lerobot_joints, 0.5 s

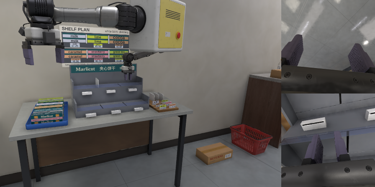R joints 61 50 -92 114 -118 76 -85, 416 -223 247, 0 0 -100, 46 89 0, 26. L joints 91 33 91 124 90 88 23, 48 623 464, 0 0 -100, 0 -100 0, 94. Torso joints 567. Base. Camera -615 951 529, 59 -77 -25, -79 -61 3
{"right_j1.pos": 60.7, "right_j2.pos": 49.7, "right_j3.pos": -92.2, "right_j4.pos": 113.5, "right_j5.pos": -118.0, "right_j6.pos": 75.9, "right_j7.pos": -84.9, "right_grip.pos": 28, "left_j1.pos": 91.0, "left_j2.pos": 33.5, "left_j3.pos": 91.4, "left_j4.pos": 123.5, "left_j5.pos": 90.3, "left_j6.pos": 87.9, "left_j7.pos": 23.0, "left_grip.pos": 100, "t1.pos": 566.8, "forward.pos": 0.0, "left.pos": 0.0, "turn_left.pos": 0.0}

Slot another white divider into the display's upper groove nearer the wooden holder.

{"right_j1.pos": 54.6, "right_j2.pos": 67.1, "right_j3.pos": -94.9, "right_j4.pos": 122.2, "right_j5.pos": -123.8, "right_j6.pos": 67.5, "right_j7.pos": -89.8, "right_grip.pos": 28, "left_j1.pos": 91.0, "left_j2.pos": 33.4, "left_j3.pos": 91.4, "left_j4.pos": 123.6, "left_j5.pos": 90.4, "left_j6.pos": 87.9, "left_j7.pos": 23.0, "left_grip.pos": 100, "t1.pos": 566.9, "forward.pos": 0.0, "left.pos": -0.1, "turn_left.pos": 0.0}
